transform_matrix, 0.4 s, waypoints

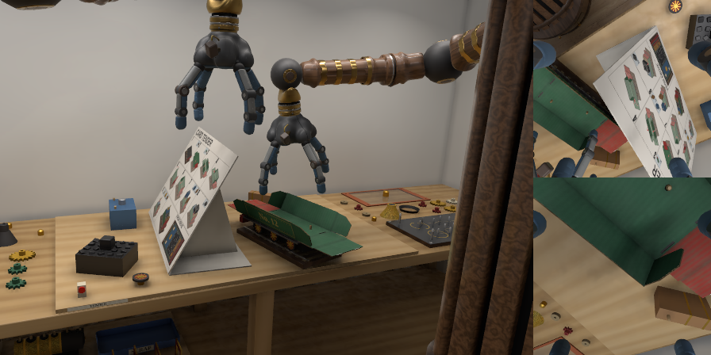R 637 40 166, 3 -18 -98, 98 19 -1, 195, tips 0 -107 179, 107 0 179, 0 107 179, -107 0 179. L 492 304 349, 0 0 -100, -26 97 0, 174, tips 0 97 179, 97 0 179, 0 -97 179, -97 0 179. Base. Camera -449 611 479, 88 -39 -25, -40 -92 5
right matrix: -0.185 0.982 0.027 0.637 0.967 0.187 -0.176 0.040 -0.178 -0.006 -0.984 0.166; gripper: 0.195; thumb: 0.000 -0.107 0.179; index: 0.107 0.000 0.179; middle: 0.000 0.107 0.179; ring: -0.107 0.000 0.179
left matrix: -0.966 -0.260 0.004 0.492 -0.260 0.966 0.001 0.304 -0.004 0.000 -1.000 0.349; gripper: 0.174; thumb: 0.000 0.097 0.179; index: 0.097 0.000 0.179; middle: 0.000 -0.097 0.179; ring: -0.097 0.000 0.179
base: 0.000 0.000 0.000

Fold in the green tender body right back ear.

right matrix: -0.024 1.000 0.005 0.656 0.964 0.025 -0.265 0.119 -0.265 -0.002 -0.964 0.166; gripper: 0.194; thumb: 0.000 -0.108 0.178; middle: 0.000 0.106 0.180
left matrix: -0.965 -0.260 0.003 0.492 -0.260 0.965 -0.001 0.306 -0.003 -0.002 -1.000 0.348; gripper: 0.175; ring: -0.098 0.000 0.179
